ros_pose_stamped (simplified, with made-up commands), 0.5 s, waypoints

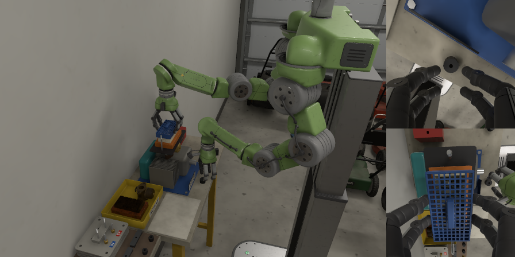R 552 7 1118, 1 0 -100, -100 1 -1, 59, tips 19 -37 146, 18 38 146, -18 38 146, -18 -37 147. L 371 12 901, -1 0 -100, 49 -87 0, 31, tips 18 24 146, 18 -23 146, -18 -23 146, -18 24 146. Base. Camera 156 1040 1771, 23 -83 -51, -96 -27 0
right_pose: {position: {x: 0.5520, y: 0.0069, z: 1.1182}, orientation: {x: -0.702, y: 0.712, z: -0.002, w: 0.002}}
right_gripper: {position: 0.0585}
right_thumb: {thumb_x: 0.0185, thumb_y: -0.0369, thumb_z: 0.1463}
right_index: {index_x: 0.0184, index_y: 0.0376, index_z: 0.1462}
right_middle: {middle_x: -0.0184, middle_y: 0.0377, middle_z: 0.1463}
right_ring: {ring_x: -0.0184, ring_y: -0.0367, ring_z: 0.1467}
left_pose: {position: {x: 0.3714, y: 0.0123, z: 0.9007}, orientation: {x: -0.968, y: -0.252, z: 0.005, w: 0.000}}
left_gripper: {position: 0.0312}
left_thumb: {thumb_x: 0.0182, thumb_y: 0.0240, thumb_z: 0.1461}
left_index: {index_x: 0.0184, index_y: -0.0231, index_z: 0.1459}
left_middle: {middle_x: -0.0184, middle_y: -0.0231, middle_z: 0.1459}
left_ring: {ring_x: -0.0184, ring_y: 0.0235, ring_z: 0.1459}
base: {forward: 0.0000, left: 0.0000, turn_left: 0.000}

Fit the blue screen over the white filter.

right_pose: {position: {x: 0.5513, y: 0.0060, z: 1.1181}, orientation: {x: -0.702, y: 0.712, z: -0.002, w: 0.002}}
right_gripper: {position: 0.0435}
right_thumb: {thumb_x: 0.0185, thumb_y: -0.0225, thumb_z: 0.1436}
right_index: {index_x: 0.0184, index_y: 0.0167, index_z: 0.1422}
right_middle: {middle_x: -0.0184, middle_y: 0.0168, middle_z: 0.1423}
right_ring: {ring_x: -0.0184, ring_y: -0.0158, ring_z: 0.1422}
left_pose: {position: {x: 0.3716, y: 0.0121, z: 0.8979}, orientation: {x: -0.968, y: -0.252, z: 0.003, w: -0.001}}
left_gripper: {position: 0.0335}
left_thumb: {thumb_x: 0.0182, thumb_y: 0.0248, thumb_z: 0.1463}
left_index: {index_x: 0.0184, index_y: -0.0249, index_z: 0.1463}
left_middle: {middle_x: -0.0184, middle_y: -0.0249, middle_z: 0.1462}
left_ring: {ring_x: -0.0184, ring_y: 0.0253, ring_z: 0.1462}
base: {forward: 0.0001, left: -0.0001, turn_left: 0.000}
